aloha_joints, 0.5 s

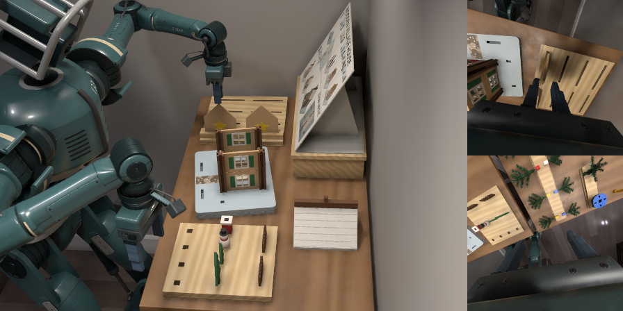R joints 117 62 -93 101 -73 108 -139, 423 -322 328, 0 0 -100, 0 -100 0, 84. L joints 89 106 -89 122 -90 90 28, 277 468 162, 0 0 -100, -20 98 0, 24. Torso joints 393. Base. Camera 902 -1099 1202, -28 75 -60, 95 31 -6
[1.550, 1.846, -1.546, 2.133, -1.565, 1.578, 0.486, 0.22, 2.036, 1.084, -1.623, 1.757, -1.282, 1.880, -2.428, 0.76, 0.393, 0.000, 0.000, 0.000]

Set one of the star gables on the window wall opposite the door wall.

[1.479, 1.832, -1.630, 2.133, -1.632, 1.438, 0.503, 0.22, 2.036, 1.084, -1.623, 1.757, -1.282, 1.880, -2.428, 0.76, 0.393, 0.000, 0.000, 0.000]
